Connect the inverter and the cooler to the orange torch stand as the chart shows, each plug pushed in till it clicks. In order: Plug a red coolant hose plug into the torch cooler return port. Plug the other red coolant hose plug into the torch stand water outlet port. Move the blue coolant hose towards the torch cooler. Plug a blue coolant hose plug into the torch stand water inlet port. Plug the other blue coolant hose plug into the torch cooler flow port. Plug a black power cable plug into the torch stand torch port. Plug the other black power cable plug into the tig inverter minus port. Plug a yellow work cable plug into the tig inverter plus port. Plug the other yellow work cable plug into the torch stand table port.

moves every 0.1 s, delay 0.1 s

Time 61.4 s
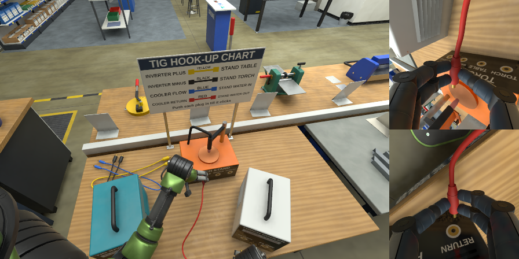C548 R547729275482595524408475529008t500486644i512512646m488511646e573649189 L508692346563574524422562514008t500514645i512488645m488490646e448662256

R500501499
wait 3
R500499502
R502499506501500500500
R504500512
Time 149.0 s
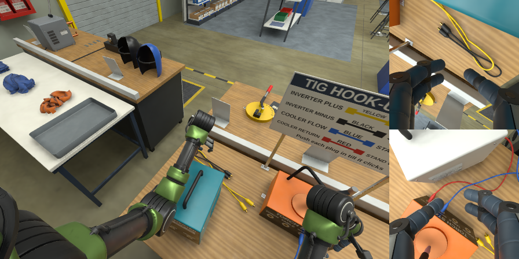C548 R603667274508594467401503486028t500477645i512522646m488523647e551662223 L511679379537592514409534522027t500523646i512479646m488478647e469648294

B526537548
B521528537
B514519525
B507509512
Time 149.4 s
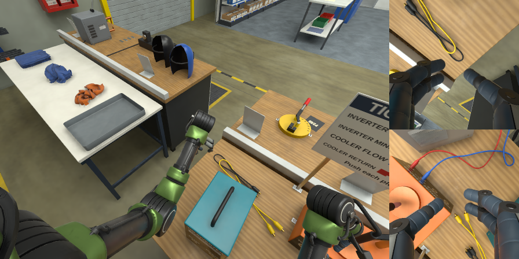C548 R604666273508594467401504486028t500477645i512522646m488523647e552661222 L512679378538592513409535522027t500523646i512479646m488478647e470648292

hold
hold
hold
hold
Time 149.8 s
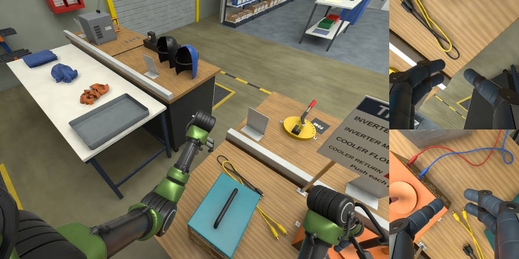C548 R603667274508594468401503486028t500477645i512522646m488523647e550662224 L511679379537592514408534522027t500523646i512479646m488478647e468648295

hold
hold
hold
hold
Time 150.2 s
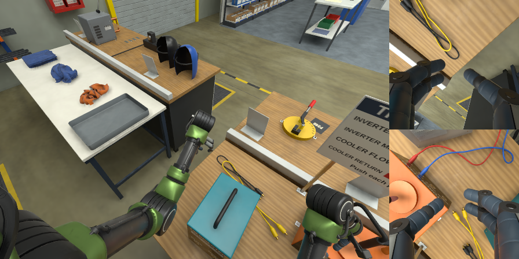C548 R603667275508594467401503486028t500477645i512522646m488523647e551662224 L511679379537592514408534522027t500523646i512479646m488478647e469648294

hold
hold
hold
hold
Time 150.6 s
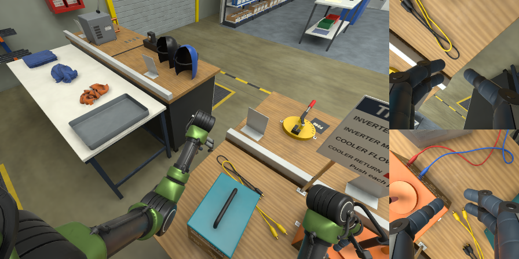C548 R603667275508594468401503486028t500477645i512522646m488523647e550662224 L511679380537592514408534522027t500523646i512479646m488478647e468648295

R499503505502503500500 L498499500
R499508512505506500500 L497498499
R500518525510512501500 L496497498500501500500
R500526537515518501500 L495496498
